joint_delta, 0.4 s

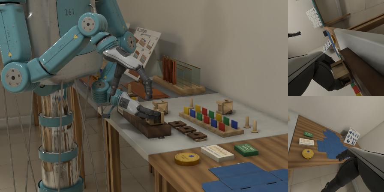R joints 9 8 -10 125 1 -93 12, 427 -201 242, 0 0 -100, 100 0 0, 96, tips 15 -12 123, 21 106 124, 4 106 125. L joints 14 27 -90 90 -64 -82 40, 326 161 74, 69 63 -35, -69 72 -4, 33, tips 15 -20 124, 21 -68 125, 4 -69 125. Torso joints 438. Base. Camera 1069 -1372 553, -44 87 -23, 89 45 -3

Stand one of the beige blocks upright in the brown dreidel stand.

L498494500483499506512485t501481496i499513496m500506498 B500500500
